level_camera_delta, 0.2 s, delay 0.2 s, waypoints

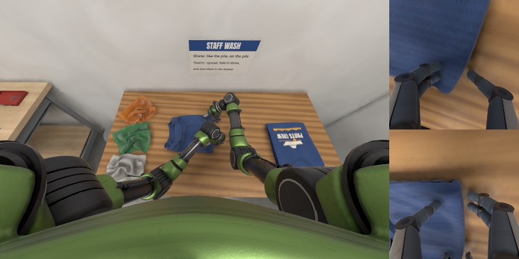R 114 813 488, -14 99 -1, 99 14 4, 50, tips 0 -34 146, 12 33 147, -12 33 147. L 114 811 295, -14 99 -2, 98 15 14, 49, tips 0 34 146, 12 -33 147, -12 -33 147. Base. Head 0 63. Camera 1663, 0 89 45, 100 0 0

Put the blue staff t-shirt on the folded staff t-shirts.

R497509500500500500501t500502500i500500500 L496511500500500500501t500499500 B500501500
